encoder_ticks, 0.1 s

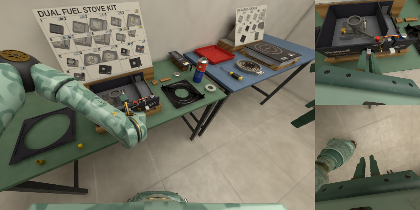R joints 91 94 -68 126 144 -128 58, 329 -429 258, 0 -1 -100, 34 -94 1, 14. L joints 102 18 -123 129 81 -128 170, 453 127 134, 75 26 -61, 18 -97 -19, 10. Torso joints 314. Base. Head 0 50. Camera 153 0 545, 64 0 -76, 0 -100 0
3087,3119,1270,3481,3687,597,2711,14,3207,2257,650,3518,2971,589,3980,10,314,0,0,2048,2048,2615

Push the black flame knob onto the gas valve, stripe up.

3087,3118,1271,3482,3689,595,2714,14,3028,2293,794,3492,2979,387,4006,0,313,0,0,2048,2048,2615
